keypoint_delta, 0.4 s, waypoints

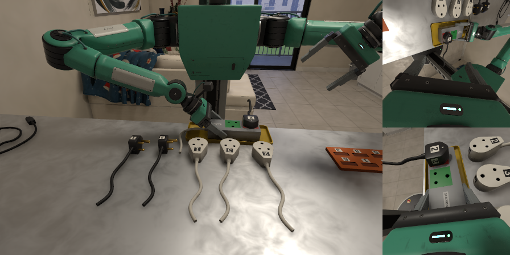R 107 382 660, 77 64 -8, -11 1 -99, 76. L 359 171 610, -60 75 28, -72 -66 22, 104. Camera 409, 0 50 87, 100 1 0

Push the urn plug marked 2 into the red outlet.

R500506500501500515498499485 L500500500500500501500500500
